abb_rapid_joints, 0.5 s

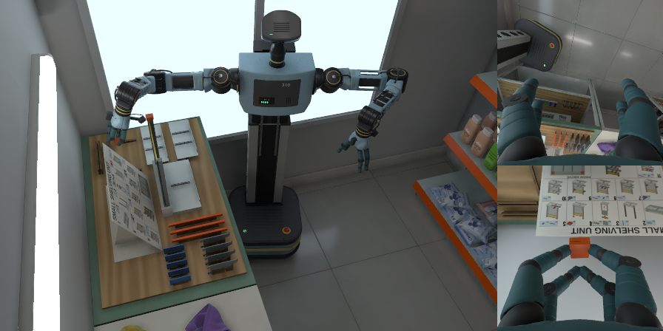R joints 56 89 -27 86 63 -109 -29, 387 -643 404, 11 -39 -91, 96 26 0, 20, tips 18 -19 130, 19 18 131, -19 4 130, -19 -5 130. L joints 51 92 -46 132 98 -86 -111, 357 312 256, 7 -12 -99, 87 49 0, 112, tips 19 66 131, 19 -66 131, -19 -66 131, -19 66 131. Torso joints 777. Base. Camera 1660 -190 1611, -68 4 -73, 3 100 2
T_ROB_R: MoveAbsJ [56.3,89.1,-26.6,86.3,63.2,-109.4,-29.2], vmax, fine, tool0;
T_ROB_R: g_MoveTo 20.1;
T_ROB_R: Set_thumb [18.4,-18.5,129.5];
T_ROB_R: Set_index [18.6,17.8,130.5];
T_ROB_R: Set_middle [-18.6,4.5,129.8];
T_ROB_R: Set_ring [-18.6,-5.0,129.7];
T_ROB_L: MoveAbsJ [51.4,92.5,-45.7,131.5,97.6,-85.8,-110.9], vmax, fine, tool0;
T_ROB_L: g_MoveTo 111.7;
T_ROB_L: Set_thumb [18.8,66.2,131.3];
T_ROB_L: Set_index [18.6,-66.4,131.0];
T_ROB_L: Set_middle [-18.6,-66.1,131.3];
T_ROB_L: Set_ring [-18.6,65.7,131.3];
Set_torso [777.0];
Set_base [0.0,0.0,0.0];

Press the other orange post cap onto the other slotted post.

T_ROB_R: MoveAbsJ [56.8,88.4,-26.3,87.5,62.5,-110.7,-28.4], vmax, fine, tool0;
T_ROB_R: g_MoveTo 6.1;
T_ROB_R: Set_thumb [18.4,-8.1,126.6];
T_ROB_R: Set_index [19.6,-3.2,121.5];
T_ROB_R: Set_middle [-18.6,-12.6,119.8];
T_ROB_R: Set_ring [-18.6,12.1,119.7];
T_ROB_L: MoveAbsJ [51.0,93.3,-46.2,130.6,97.9,-84.8,-112.5], vmax, fine, tool0;
T_ROB_L: Set_thumb [18.7,66.1,131.4];
T_ROB_L: Set_index [18.6,-65.6,131.3];
T_ROB_L: Set_middle [-18.6,-66.0,131.6];
T_ROB_L: Set_ring [-18.6,66.0,131.4];
Set_base [13.0,32.3,-0.1];
